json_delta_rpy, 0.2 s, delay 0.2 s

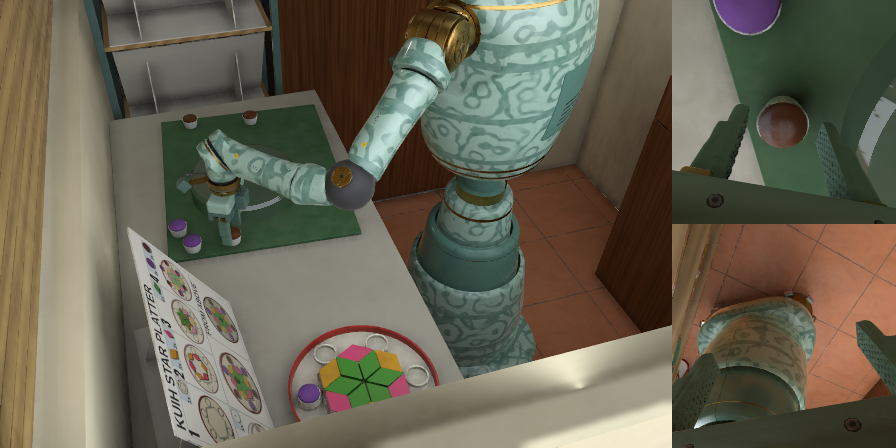R 294 -175 -7, 0 1 -100, 0 -100 -1, 110. L 361 528 41, 0 -1 -100, 40 -92 0, 55. Base. Camera -429 1288 1034, 41 -61 -67, -83 -56 0

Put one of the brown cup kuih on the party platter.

{"left": {"position": {"x": 0.2, "y": 0.2, "z": -1.0}}}
